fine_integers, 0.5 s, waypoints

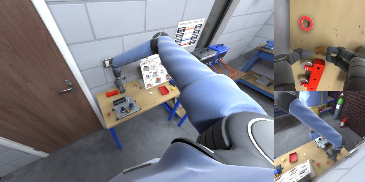R 906 -216 15, -1 -1 -100, -99 -17 1, 40, tips 0 -32 158, 15 31 160, -15 30 160. Base. Camera 132 -41 812, 62 -31 -72, -44 -90 0
90594,-21641,1483,23929,-20178,-67,4033,0,-3244,15804,1517,3067,15961,-1517,3010,16033,0,0,0

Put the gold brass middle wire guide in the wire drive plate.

90543,-21621,1130,23950,-20200,-19,2468,0,-2642,15849,1517,2143,16028,-1517,2022,16003,-2,-4,2
